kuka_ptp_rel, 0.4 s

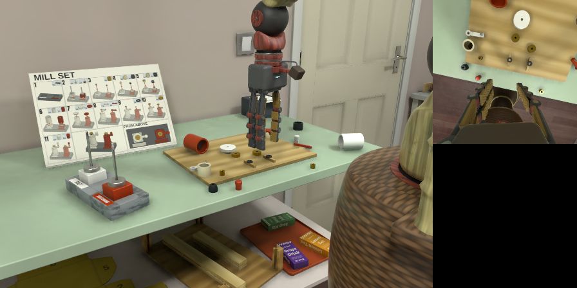R joints -2 1 34 114 1 31 -8, 444 18 969, 0 1 -100, 17 -99 -1, 59. Torso joints 268. Camera -176 615 1253, 77 -55 -33, -59 -81 -2

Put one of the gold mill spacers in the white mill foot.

PTP_REL {A1 12.51, A2 1.27, A3 1.39, A4 1.53, A5 -0.07, A6 -4.22, A7 -12.43}
SET_torso({t1 -1.2})
